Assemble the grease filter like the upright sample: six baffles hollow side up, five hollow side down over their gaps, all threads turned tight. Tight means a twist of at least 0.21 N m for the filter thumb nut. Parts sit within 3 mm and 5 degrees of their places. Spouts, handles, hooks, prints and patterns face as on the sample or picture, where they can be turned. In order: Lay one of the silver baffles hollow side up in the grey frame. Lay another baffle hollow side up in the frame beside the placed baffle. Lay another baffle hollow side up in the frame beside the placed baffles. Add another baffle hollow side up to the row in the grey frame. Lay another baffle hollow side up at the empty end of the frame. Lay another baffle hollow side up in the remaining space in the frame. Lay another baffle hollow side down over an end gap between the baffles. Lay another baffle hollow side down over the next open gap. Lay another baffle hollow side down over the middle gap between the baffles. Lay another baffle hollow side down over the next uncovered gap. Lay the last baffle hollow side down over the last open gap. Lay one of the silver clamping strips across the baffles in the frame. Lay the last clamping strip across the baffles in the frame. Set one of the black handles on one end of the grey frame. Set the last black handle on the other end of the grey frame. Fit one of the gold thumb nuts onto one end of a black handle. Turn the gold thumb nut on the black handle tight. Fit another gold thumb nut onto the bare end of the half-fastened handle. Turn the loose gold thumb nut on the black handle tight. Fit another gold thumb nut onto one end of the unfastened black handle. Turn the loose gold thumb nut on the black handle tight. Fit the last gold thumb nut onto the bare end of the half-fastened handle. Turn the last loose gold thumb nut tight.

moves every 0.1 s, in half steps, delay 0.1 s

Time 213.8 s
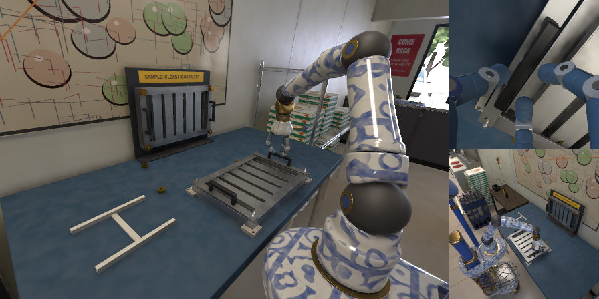C522 R567584456510599509432513428035t500474647i522512647m478513647e580491379

R406492531495532504500
R390500538492538505500
R384504539492540505500
R388514537492538505500
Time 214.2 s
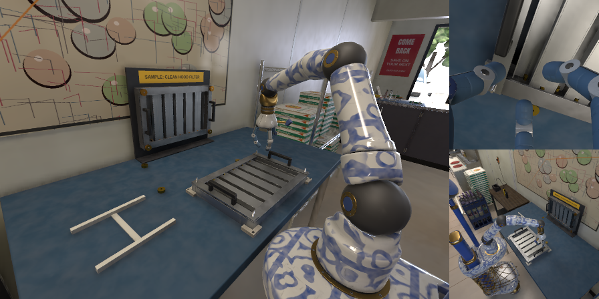C522 R547582463509600502416509446040t500472647i524514647m476514647e568502390

R400526532494534506500
R423548525497528505500
R449566518498518503500
R473566509499510502500
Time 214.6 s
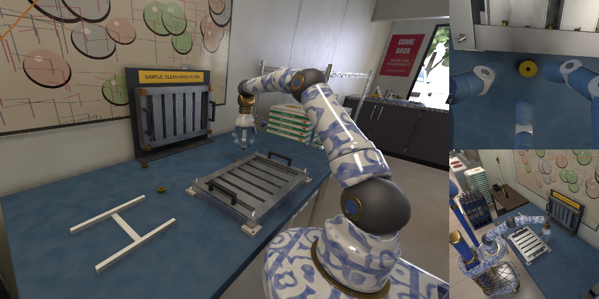C522 R528590469506600496406504466040t500472647i524514647m476514647e557517400

R491554504
R497530501
R500510500
hold
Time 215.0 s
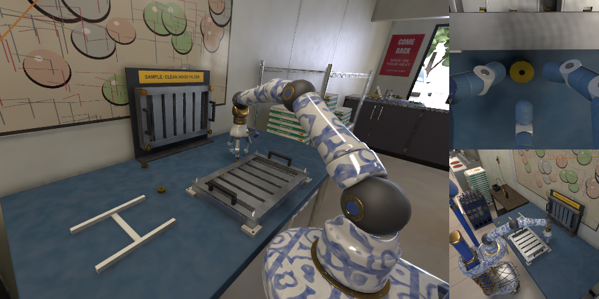C522 R525599470505600496405504469040t500472647i524514647m476514647e556520401

hold
R501514503
R501530506
R501534506
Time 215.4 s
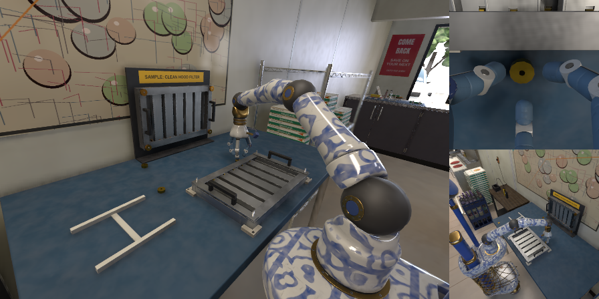C522 R525602470505600496405503469040t500472647i524514647m476514647e556522402

R501528503t500503500i497498500m503498500
R502518501t500509500i492495500m508496500
Rt500513500i489494500m511494500
R500500500t500502499i497498499m503498499
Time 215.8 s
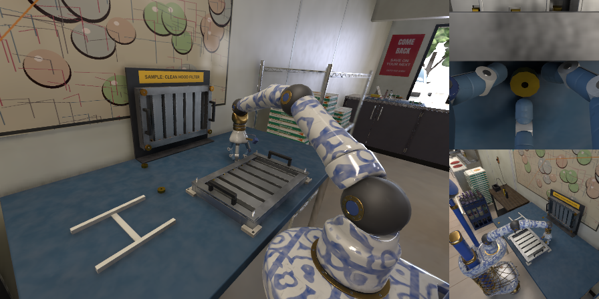C522 R525607471505600496405503469026t500480647i519511647m482511647e556524403

Rt500505498i493496497m507496497
Rt500508496i489493494m510494494
Rt500510496
hold
